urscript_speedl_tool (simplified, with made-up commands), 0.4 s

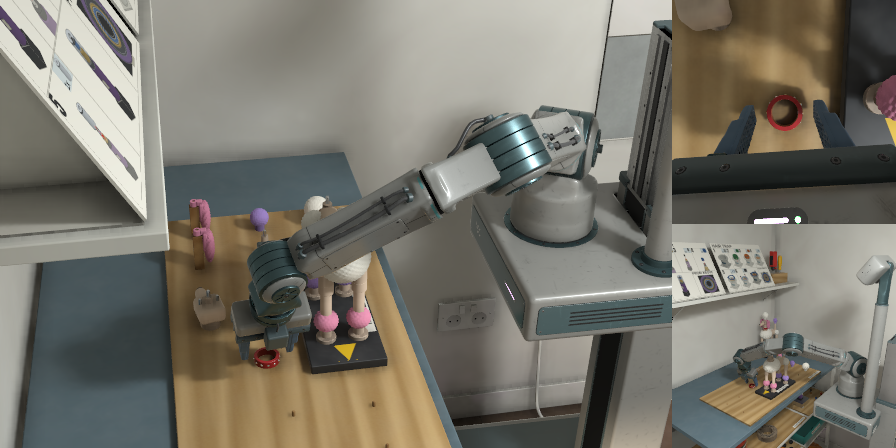R -105 996 1245, -12 91 40, 96 0 28, 60. Camera 1037, 0 53 85, 100 0 0

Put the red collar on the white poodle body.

speedl(in_tool([-0.006, 0.001, 0.024, 0.00, 0.00, 0.00]), a=5)
rq_move(116)
